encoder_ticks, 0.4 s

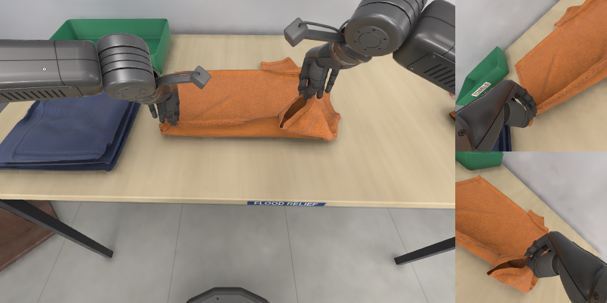R joints 99 45 -74 106 64 -87 57, 559 -177 121, -5 0 -100, 100 2 -5, 0, tips 17 48 121, 24 57 126, 4 54 125, -13 50 122, -28 52 110. L joints 118 39 -108 111 66 -70 79, 541 130 59, -5 0 -100, -100 -2 5, 0, tips 16 -44 122, 20 -58 125, 5 -56 124, -13 -53 122, -28 -55 109. Torso joints 173. Base. Head 0 43. Camera 164 0 444, 60 0 -80, 0 -100 0
3177,2560,1206,3256,2782,1060,2701,0,17,48,121,24,57,126,4,54,125,-13,50,122,-28,52,110,3385,2488,818,3306,2801,1255,2949,0,16,-44,122,20,-58,125,5,-56,124,-13,-53,122,-28,-55,109,173,0,0,2048,2049,2538

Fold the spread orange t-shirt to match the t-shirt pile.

3165,2507,1197,3132,2778,1087,2641,0,19,68,110,20,39,118,5,47,121,-13,50,122,-28,52,110,3373,2473,824,3251,2834,1266,2903,0,18,-66,111,20,-43,118,4,-50,122,-13,-53,122,-27,-55,109,173,0,0,2048,2048,2538
